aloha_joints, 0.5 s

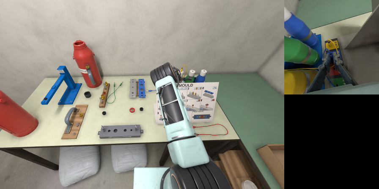R joints -10 76 -35 61 -7 41 93, 684 -247 75, 9 -62 -78, -100 -9 -4, 13. Torso joints 426. Base. Head 0 47. Camera 0 135 782, 68 0 -73, 0 -100 0
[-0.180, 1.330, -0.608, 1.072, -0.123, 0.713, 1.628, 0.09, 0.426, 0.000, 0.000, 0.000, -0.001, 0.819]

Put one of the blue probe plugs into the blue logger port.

[-0.179, 1.332, -0.608, 1.069, -0.122, 0.715, 1.628, 0.27, 0.426, 0.000, 0.000, 0.000, -0.002, 0.819]
